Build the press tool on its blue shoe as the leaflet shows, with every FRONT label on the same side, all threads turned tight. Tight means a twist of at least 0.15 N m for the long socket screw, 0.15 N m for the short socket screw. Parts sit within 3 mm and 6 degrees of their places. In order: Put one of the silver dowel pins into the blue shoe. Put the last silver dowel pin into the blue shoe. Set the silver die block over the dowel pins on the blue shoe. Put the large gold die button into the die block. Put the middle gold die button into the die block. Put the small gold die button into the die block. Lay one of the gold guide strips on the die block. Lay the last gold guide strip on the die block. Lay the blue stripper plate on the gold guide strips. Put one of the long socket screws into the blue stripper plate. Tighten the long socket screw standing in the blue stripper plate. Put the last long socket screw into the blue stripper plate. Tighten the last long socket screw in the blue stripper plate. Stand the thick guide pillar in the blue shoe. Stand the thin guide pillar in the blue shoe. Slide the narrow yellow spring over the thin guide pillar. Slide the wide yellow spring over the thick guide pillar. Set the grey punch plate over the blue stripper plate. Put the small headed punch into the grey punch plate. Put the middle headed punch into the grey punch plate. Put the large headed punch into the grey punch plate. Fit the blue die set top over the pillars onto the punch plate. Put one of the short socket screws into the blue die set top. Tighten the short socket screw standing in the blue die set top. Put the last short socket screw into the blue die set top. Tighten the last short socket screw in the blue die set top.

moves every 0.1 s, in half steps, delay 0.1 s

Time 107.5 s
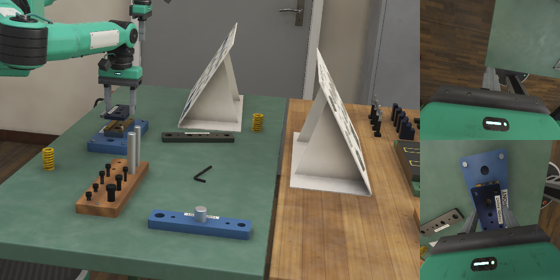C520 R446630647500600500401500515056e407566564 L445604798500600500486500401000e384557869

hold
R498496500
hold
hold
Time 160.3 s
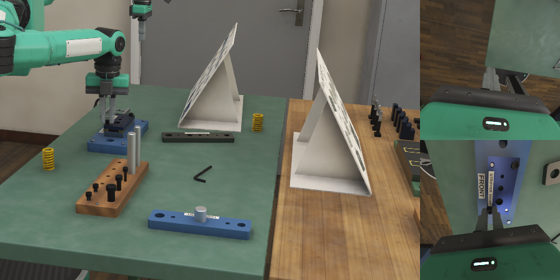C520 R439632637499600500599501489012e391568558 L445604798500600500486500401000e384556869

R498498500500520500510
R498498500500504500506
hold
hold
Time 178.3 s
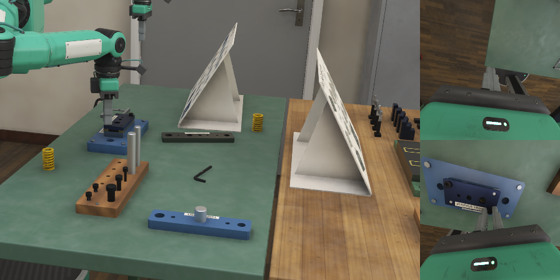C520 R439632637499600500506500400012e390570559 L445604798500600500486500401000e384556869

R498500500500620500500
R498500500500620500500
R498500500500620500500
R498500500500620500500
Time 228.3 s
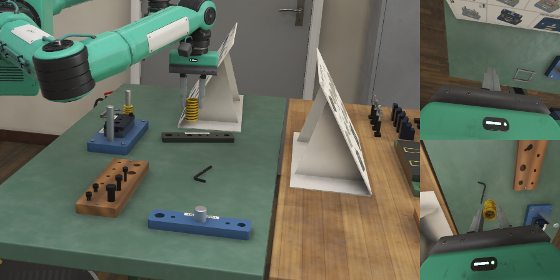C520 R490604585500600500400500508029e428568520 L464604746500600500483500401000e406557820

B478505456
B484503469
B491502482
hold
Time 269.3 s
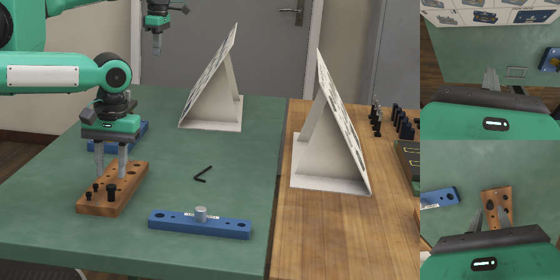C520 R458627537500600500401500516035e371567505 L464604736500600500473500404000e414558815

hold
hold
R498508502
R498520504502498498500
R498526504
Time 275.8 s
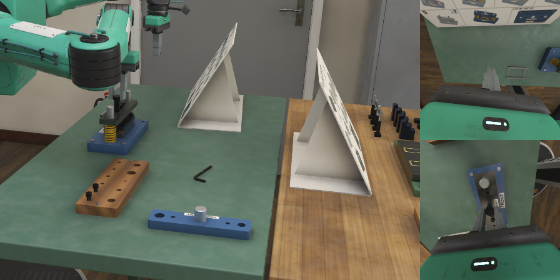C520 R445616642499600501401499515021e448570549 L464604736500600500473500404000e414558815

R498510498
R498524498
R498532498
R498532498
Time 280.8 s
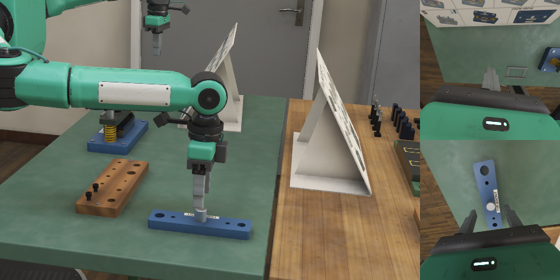C520 R505631520499600499515501599065e412572517 L464604736500600500473500404000e414558815

hold
R498496502
hold
R498500502
R498512502
R498528502
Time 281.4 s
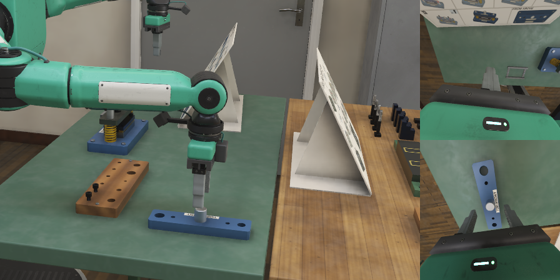C520 R505632520499600499515501599065e413573517 L464604736500600500473500404000e414558815

R498542502
R496548502
R498544502
R498536502
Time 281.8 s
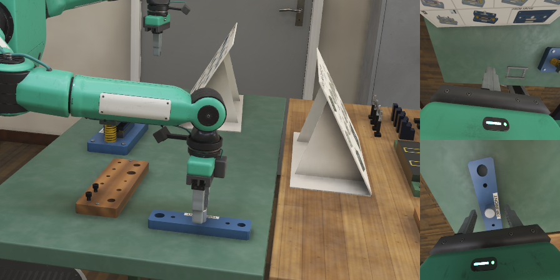C520 R505642520499600499515501599065e413576518 L464604736500600500473500404000e414558815

R498526502
R496520502
R498510502
hold
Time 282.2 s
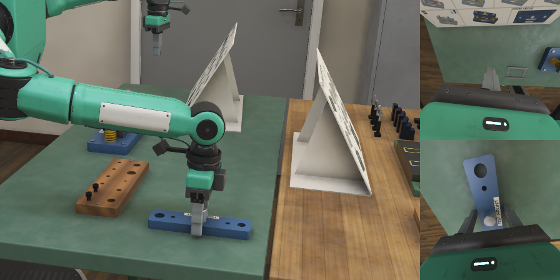C520 R505647520499600499515501599065e413577518 L464604736500600500473500404000e414558815

hold
R498498502500498500460
R498498502500498500460
R498498500500500500460
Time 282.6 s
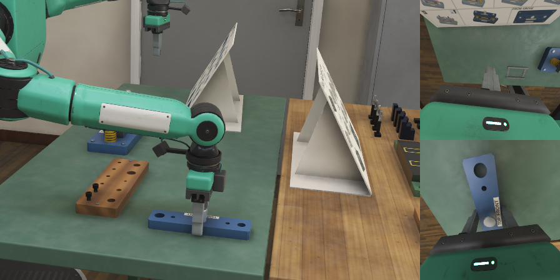C520 R505647520499600499514501599050e413577518 L464604736500600500473500404000e414558815

R498498502500500500490
R498498502500500500490
R498498502500500500490
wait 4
R498478502
R496458508500498500500
R486430528500490498500
R473416556500482498500
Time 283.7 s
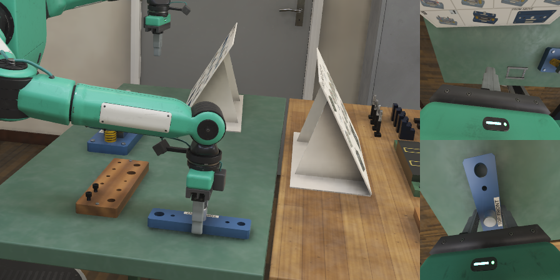C520 R505644521498600499513501599050e412576517 L465604735500600500473500404000e414558815

R459418580500474498500e476474486
R455438596500468498500e482482490
R453454600500466500500e488490494
R455462602500466500500e496494498
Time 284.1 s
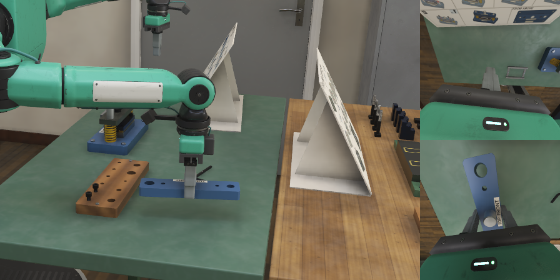C520 R497631538499600499493501600050e407572514 L464604736500600500473500404000e413558815

R453462602502466500500e502490500
R451460603502464500500
R451458603500464500500
R453460604500466498500
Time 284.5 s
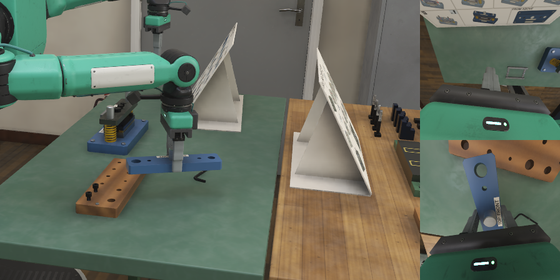C520 R487626559499600500467500595050e406571514 L464604736500600500473500404000e414558815

R453462602500466498500
R453462602502464500500
R453460604502464500500
R453460604500466500500e544488520
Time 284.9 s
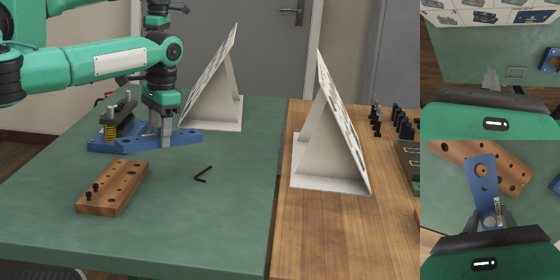C520 R477621580499600500444500583050e411570517 L464604736500600500473500404000e414558815

R453462604500466498500 Le504496496
R453462604500464500500
R451460601502464500500
R451464601502464500500
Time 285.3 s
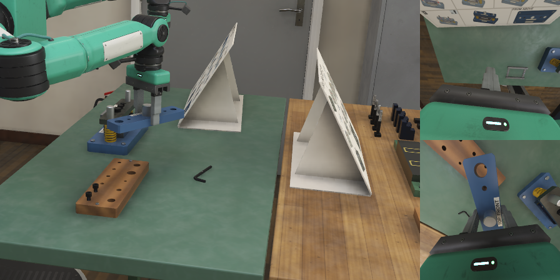C520 R468615601499600500425500566050e422568523 L464604736500600500473500404000e413557815

R453462602500466498500
R453462602500466500500
R453462602502464500500
R451464601502464500500
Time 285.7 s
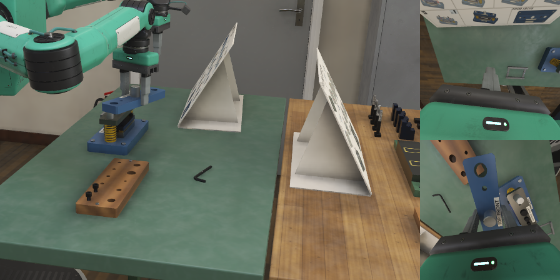C520 R458609622499600500411499545050e436566535 L464604736500600500473500404000e413557815

R451466601500466498500
R453472598500468498500
R463496578502474500500
R473520554502480500500
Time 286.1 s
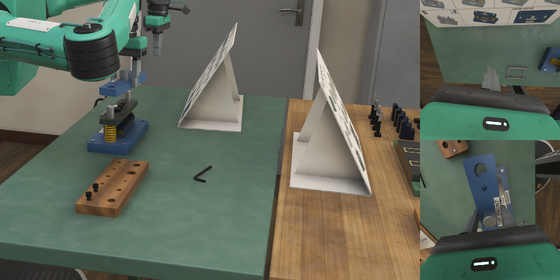C520 R449605643500600500402500522050e450564553 L464604736500600500473500404000e413557815

R486530526
R494524508
R498510500502500500500
Re500494498
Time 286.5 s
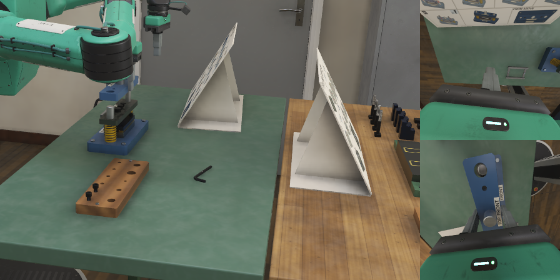C520 R446613648499600500401499516050e452568556 L464604736500600500473500404000e413557815

hold
hold
hold
hold
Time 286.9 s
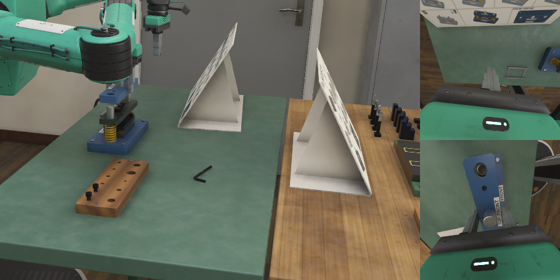C520 R446613648499600501401499515050e452567556 L464604736500600500473500404000e413557815

hold
hold
R498490496
hold
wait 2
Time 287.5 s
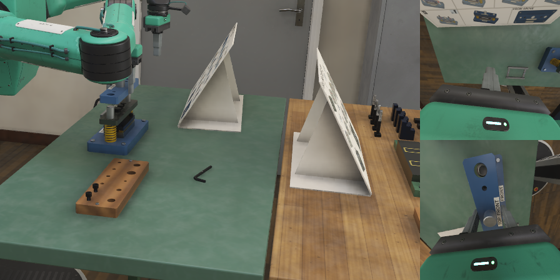C520 R446613647499600501401499516050e452567555 L464604736500600500473500404000e413557815

R496496498
R496504498498500500500
R496506498
R496504500
R496502500
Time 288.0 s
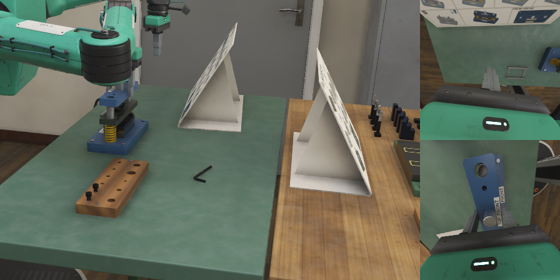C520 R446616647499600500401499516050e452569556 L464604736500600500473500404000e413557815

R498502498
R498496498
hold
hold
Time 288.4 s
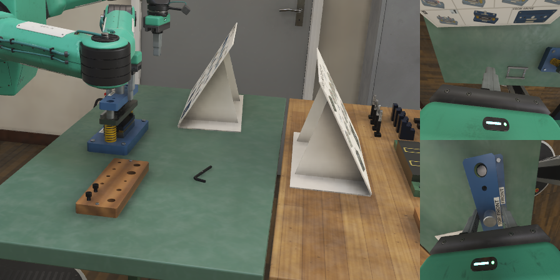C520 R446618647499600500401499515050e452570556 L464604736500600500473500404000e413557815

R498500500
R498510500
R498516498
R498514498
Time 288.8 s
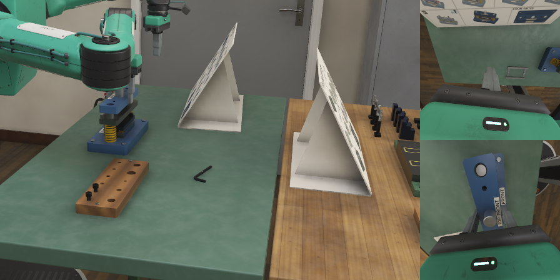C520 R446621647499600500401499515050e451572555 L464604736500600500473500404000e413557815

R498510498
R498504500
R498498500
hold
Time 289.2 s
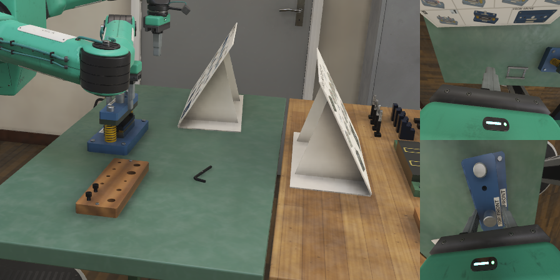C520 R446624647499600500401499515050e451574555 L464604736500600500473500404000e413557815

hold
R498502498500500500510
R498502498500500500508
hold
hold
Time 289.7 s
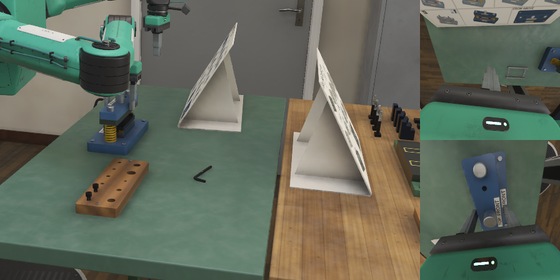C520 R446624647499600500401500515058e451574555 L464604736500600500473500404000e413557815

R496490500
R496472500
R498452498
R498440498
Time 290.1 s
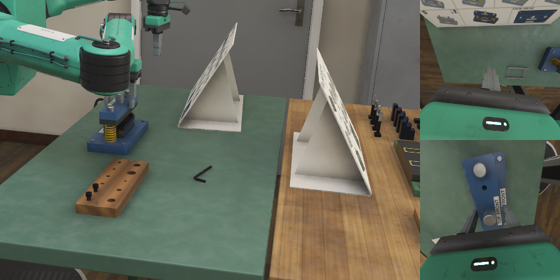C520 R446621647499600500401499515058e451571555 L464604736500600500473500404000e413557815

R496432488500498500500
R496430470500494500500
R499446442500488500468
R499478414500480500500e443492419
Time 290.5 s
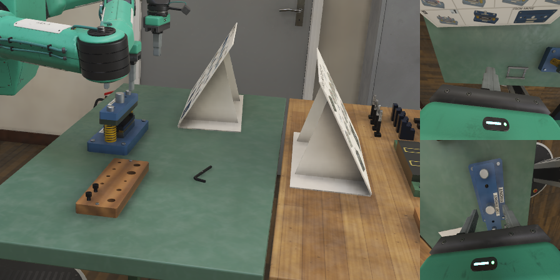C520 R446607643500600500401500512054e448565550 L464604736500600500473500404000e413557815

R499506394500476500500e421510399
R499516388500476500500e409516399
R501518388500476502500e401516405
R501516390500476500500
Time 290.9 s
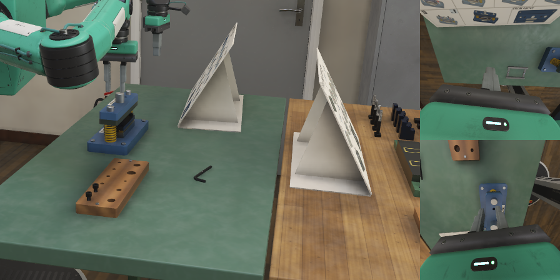C520 R446608621500600500400500495026e429567529 L464604736500600500473500404000e413557815

R499516392498476500500
R499516392498476500500
R501516392500476500500
R501516392500474500500
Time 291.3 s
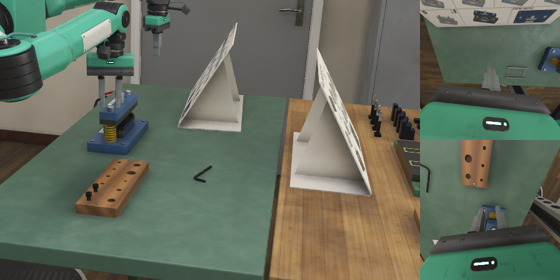C520 R447612598499600500403500478026e405569514 L464604736500600500473500404000e413558815

R499516392500474500500
R499516392498476500500
R499516392498476500500
R501516392500474500500
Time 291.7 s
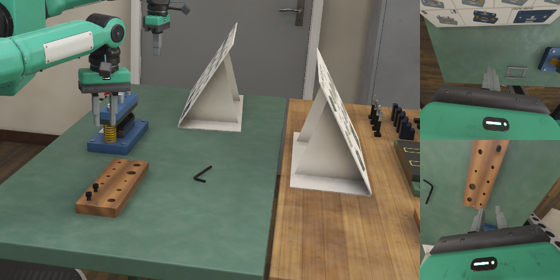C520 R447616575499600500408500460026e382568507 L464604736500600500473500404000e414558815

R501518394500476500500
R501522396500476498500
R499534414500480498500
R499550444498486500500
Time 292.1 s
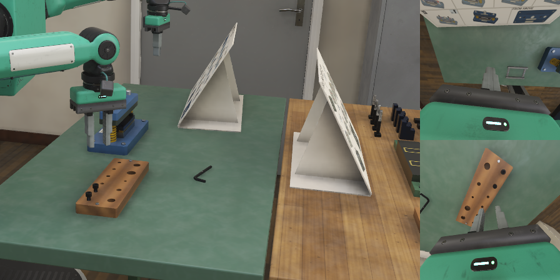C520 R448620552500600501417500445026e366566505 L464604736500600500473500404000e414558815

R498554474
R500544492
R498524500
R498508502
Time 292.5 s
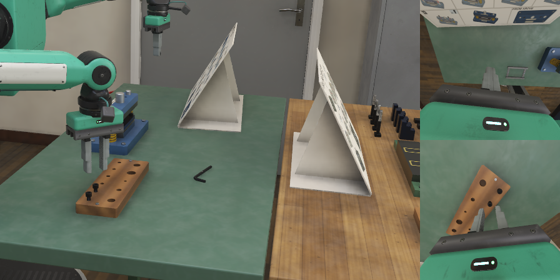C520 R448631547499600500419499441026e366566505 L464604736500600500473500404000e414558815

hold
hold
R498498502
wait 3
R498498500
R498504500
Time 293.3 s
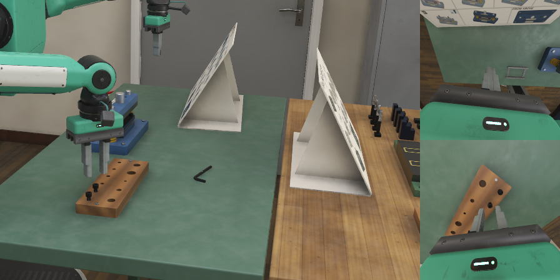C520 R448631547499600500419499441026e366566505 L464604736500600500473500404000e414558815

R498514500
R498522502500498498500
R498526502
R496524500
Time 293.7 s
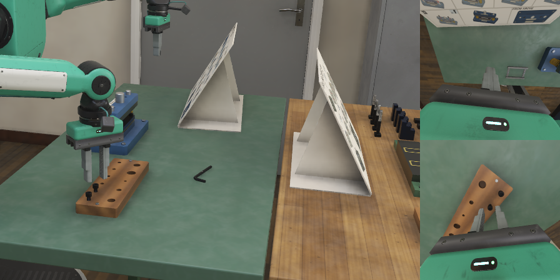C520 R448636547500600500420500441026e366566505 L464604736500600500473500404000e414558815

R498520500
R498512502
R498504502
hold
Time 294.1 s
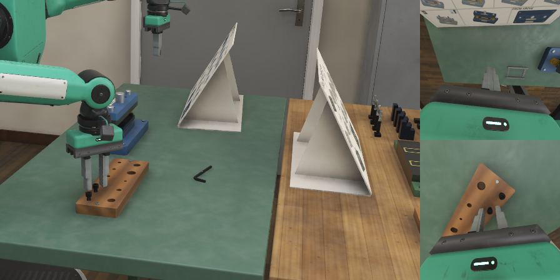C520 R448639547500600500420500440026e366566505 L464604736500600500473500404000e414558815

R498498500500500500474
hold
hold
R498498502
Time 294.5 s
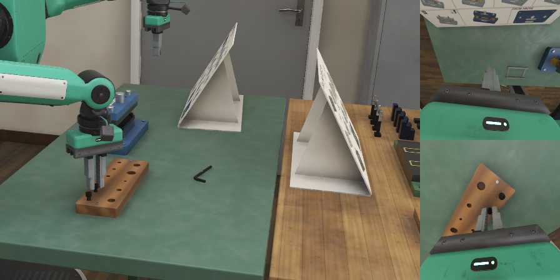C520 R447639547500600500420500440012e366566505 L464604736500600500473500404000e414558815

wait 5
R498498502
hold
hold
R498498502
hold
R498496502
R498480502
R498458504
R498434516500490500500
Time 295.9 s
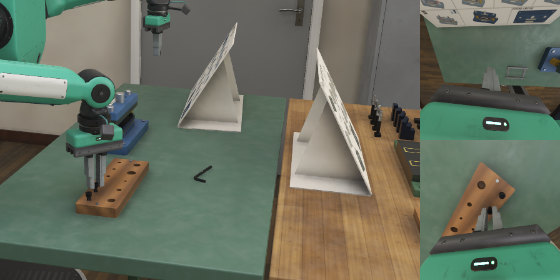C520 R448637547500600500420500441012e366566505 L464604736500600500473500404000e414558815

R496422534500478500500
R495432570500454500500
R495448604500434500500
R495460620500422502500e590516507
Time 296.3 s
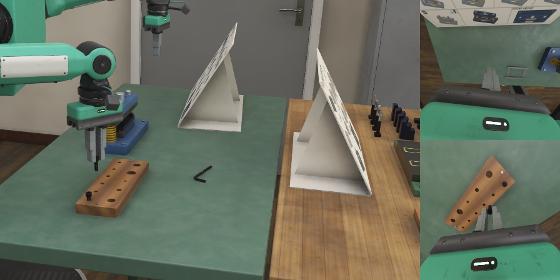C520 R447623558500600500436500423012e372567505 L464604736500600500473500404000e414558815

R493464624500420502500e602508515 Le500496500
R493464624500420500500e614506521
R493466622500420500500e622504531
R493466622502420502500
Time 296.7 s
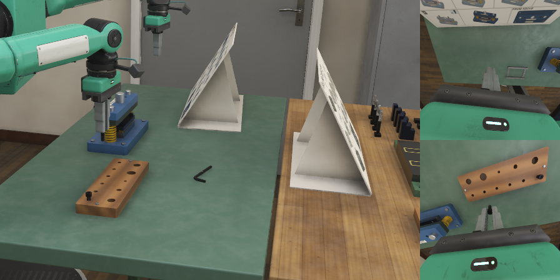C520 R446615584500600500490500401012e395568510 L464604736500600500473500404000e414558815

R493464624502420502500
R493466622500422500500
R493466622500422500500
R493468620502422500500e625488593
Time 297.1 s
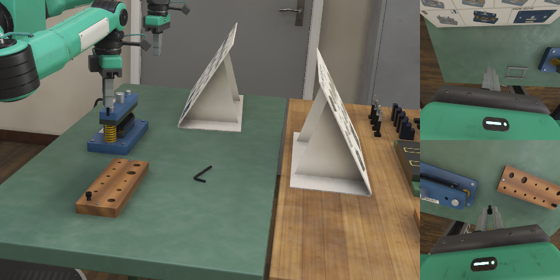C520 R445608610499600500547500411012e424568525 L464604736500600500473500404000e414558815

R493474614502426500500e607488593
R493500590502442500500e581500579
R495528562502460500500
R498538530502480500500
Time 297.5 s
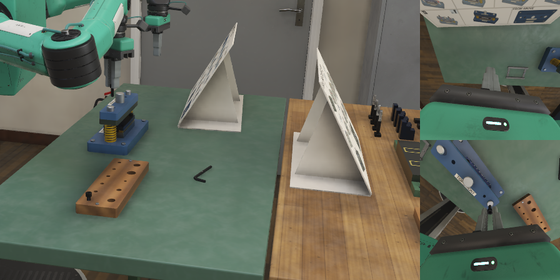C520 R444606631499600500582501443012e442568541 L464604736500600500473500404000e414557815

R498534508
R498518498
R498506498500500500500
hold
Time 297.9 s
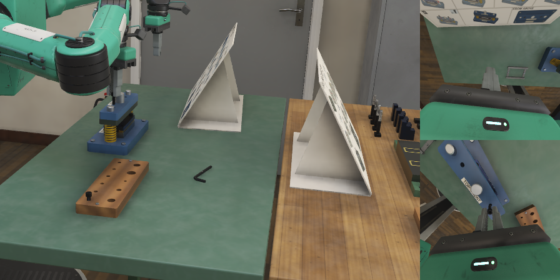C520 R444612634499600501586501448012e442570542 L464604736500600500473500404000e413557815

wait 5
R498498498
hold
hold
R496498498
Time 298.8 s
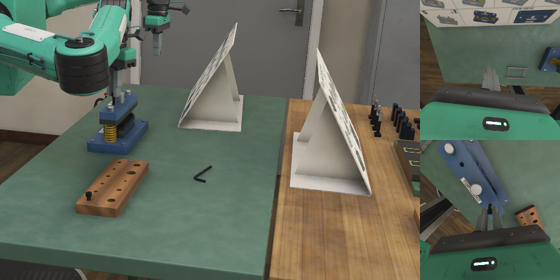C520 R444612634498600500586502448012e442571542 L464604736500600500473500404000e414557815

hold
R498500498
R500506498
R498514498
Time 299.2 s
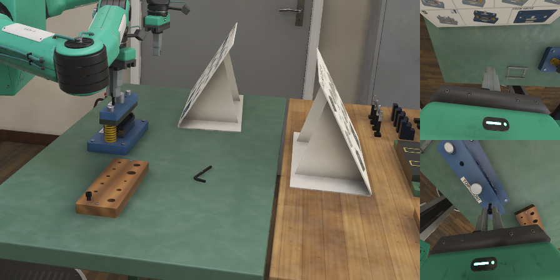C520 R444612633498600500586502448012e442571542 L464604736500600500473500404000e414557815

R498522498
R498524498500498498500
R498522500
R498518500
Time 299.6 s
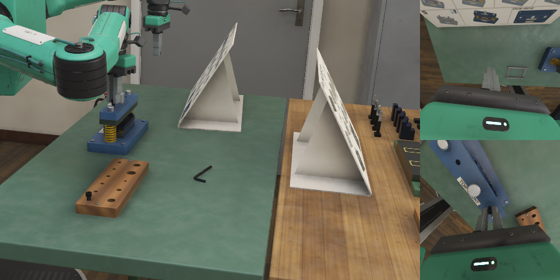C520 R444617633499600500586501449012e442574542 L464604736500600500473500404000e414557815

R498510500
hold
hold
R500500498498536500500
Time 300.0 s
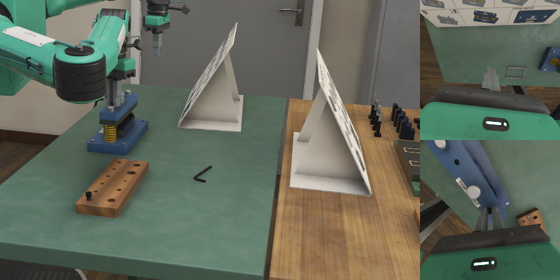C520 R444619633499600501586501449012e442575541 L464604736500600500473500404000e414557815

R500500498498574500500
R500500498500600500500e498496498
R500500498500612498500
R500500498498620498500
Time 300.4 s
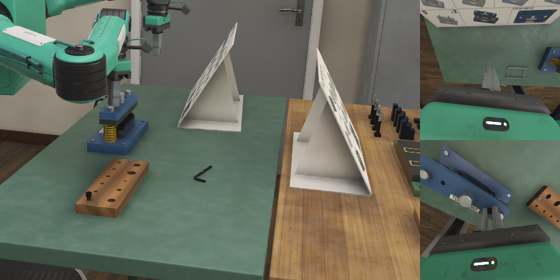C520 R444619633499600500537501407012e442574542 L464604736500600500473500404000e414557815

R500500498500622500500
R500500498500622500500e498498496
R500500498498620498500
R500500498498620498500
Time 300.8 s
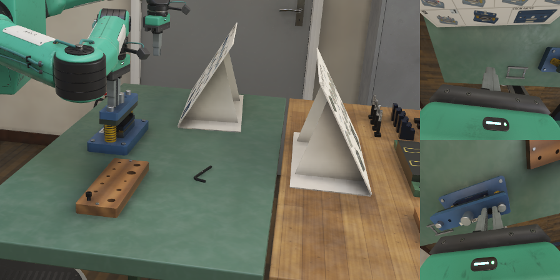C520 R444619634499600500452500412012e442574542 L464604736500600500473500404000e414557815

R500500498500622498500
R500500498500622498500e500498498
R500500498500620500500
R500500498500620500500
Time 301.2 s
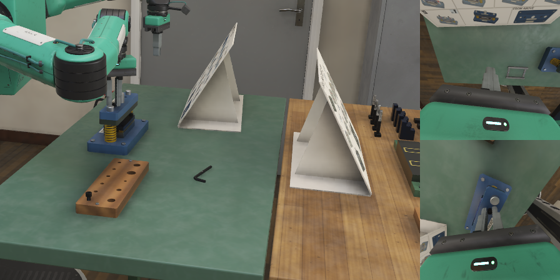C520 R444619634499600500402499481012e442574541 L464604736500600500473500404000e414558815

R500500498498622498500
R500500498498622498500e502496502
R500500498498620498500
R500500498500620498500
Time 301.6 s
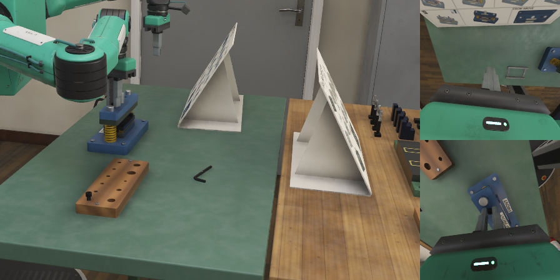C520 R444619634499600500423499564012e442574542 L464604736500600500473500404000e414557815

R500500498500620498500
R500498498500622498500e500496500
R500498498498622500500
R500498498498620500500
